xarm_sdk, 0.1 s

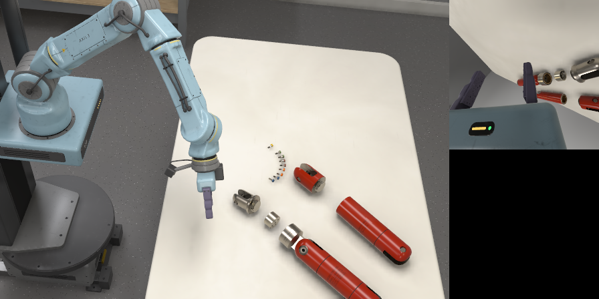R 586 -325 149, 19 -51 -84, -6 85 -53, 72. Base. Camera 627 -1206 1317, -1 67 -74, 99 8 6
arm.set_servo_cartesian([585.7, -325.5, 149.1, -148.0, 7.4, -171.4])
arm.set_gripper_position(850)
base.move(0.0, 0.0, 0.0)

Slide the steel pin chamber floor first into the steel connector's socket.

arm.set_servo_cartesian([601.1, -309.1, 129.5, -142.3, -1.7, -155.1])
